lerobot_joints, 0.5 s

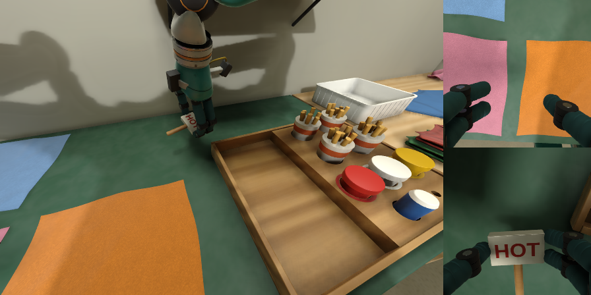R joints 85 42 -86 96 -114 66 60, 521 -77 81, 32 4 -95, -90 -31 -32, 52, tips 0 -35 145, 12 34 146, -12 34 146. L joints 64 72 -54 125 -93 91 -24, 362 241 163, 0 0 -100, 1 -100 0, 54, tips 0 36 146, 12 -35 146, -12 -35 147. Torso joints 486. Base. Head -20 40. Camera 188 -29 272, 72 -26 -64, -34 -94 0
{"right_j1.pos": 85.1, "right_j2.pos": 42.1, "right_j3.pos": -86.0, "right_j4.pos": 95.6, "right_j5.pos": -114.0, "right_j6.pos": 66.4, "right_j7.pos": 59.9, "right_grip.pos": 41, "right_thumb_x.pos": 0.0, "right_thumb_y.pos": -35.1, "right_thumb_z.pos": 145.2, "right_index_x.pos": 11.5, "right_index_y.pos": 34.1, "right_index_z.pos": 146.3, "right_middle_x.pos": -11.5, "right_middle_y.pos": 34.1, "right_middle_z.pos": 146.2, "left_j1.pos": 64.3, "left_j2.pos": 72.3, "left_j3.pos": -53.8, "left_j4.pos": 125.0, "left_j5.pos": -93.1, "left_j6.pos": 91.5, "left_j7.pos": -23.7, "left_grip.pos": 43, "left_thumb_x.pos": 0.0, "left_thumb_y.pos": 35.9, "left_thumb_z.pos": 145.7, "left_index_x.pos": 11.5, "left_index_y.pos": -34.9, "left_index_z.pos": 146.4, "left_middle_x.pos": -11.5, "left_middle_y.pos": -35.1, "left_middle_z.pos": 146.7, "t1.pos": 486.1, "forward.pos": 0.0, "left.pos": 0.0, "turn_left.pos": 0.0, "pan.pos": -20.0, "tilt.pos": 40.1}

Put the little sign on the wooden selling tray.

{"right_j1.pos": 86.6, "right_j2.pos": 50.5, "right_j3.pos": -85.6, "right_j4.pos": 110.9, "right_j5.pos": -116.5, "right_j6.pos": 65.0, "right_j7.pos": 56.8, "right_grip.pos": 29, "right_thumb_x.pos": 0.0, "right_thumb_y.pos": -28.5, "right_thumb_z.pos": 144.2, "right_index_x.pos": 11.5, "right_index_y.pos": 29.5, "right_index_z.pos": 145.7, "right_middle_x.pos": -11.5, "right_middle_y.pos": 29.9, "right_middle_z.pos": 145.5, "left_j1.pos": 64.3, "left_j2.pos": 72.3, "left_j3.pos": -53.8, "left_j4.pos": 125.1, "left_j5.pos": -93.1, "left_j6.pos": 91.5, "left_j7.pos": -23.6, "left_grip.pos": 43, "left_thumb_x.pos": 0.0, "left_thumb_y.pos": 35.9, "left_thumb_z.pos": 145.8, "left_index_x.pos": 11.5, "left_index_y.pos": -34.9, "left_index_z.pos": 146.5, "left_middle_x.pos": -11.5, "left_middle_y.pos": -35.7, "left_middle_z.pos": 146.7, "t1.pos": 486.2, "forward.pos": -0.2, "left.pos": -0.2, "turn_left.pos": 0.0, "pan.pos": -20.0, "tilt.pos": 40.1}
